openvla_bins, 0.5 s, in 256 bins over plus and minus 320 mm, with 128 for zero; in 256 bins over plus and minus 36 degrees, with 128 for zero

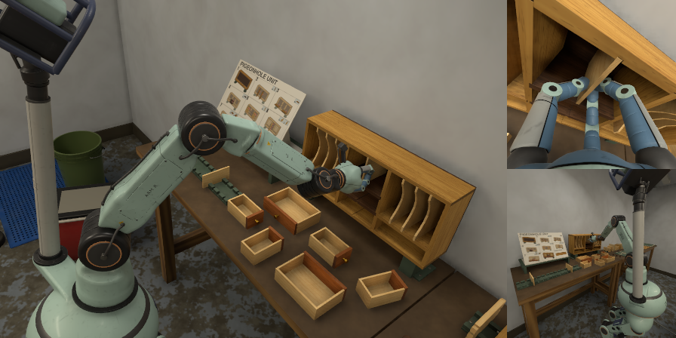R 350 15 1234, 74 -9 67, 62 48 -62, 1, tips 0 -12 146, 5 5 146, -5 5 145. Base. Camera 943, 6 -82 -57

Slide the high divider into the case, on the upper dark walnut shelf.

128 128 128 128 128 128 10 128 119 132 138 134 135 118 134 134 128 128 128
